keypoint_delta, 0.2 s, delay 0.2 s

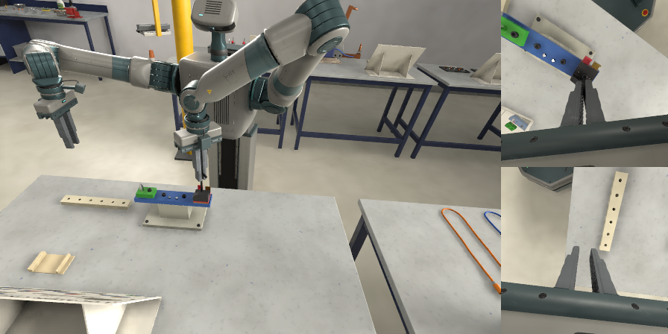R -584 516 795, 0 100 0, -4 0 -100, 21. L -124 532 665, 0 100 0, 79 0 61, 5. Base. Camera 724, 4 59 81, 100 -6 0

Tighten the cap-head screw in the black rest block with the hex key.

R500500500 L499500500499499481499499520 B500500500
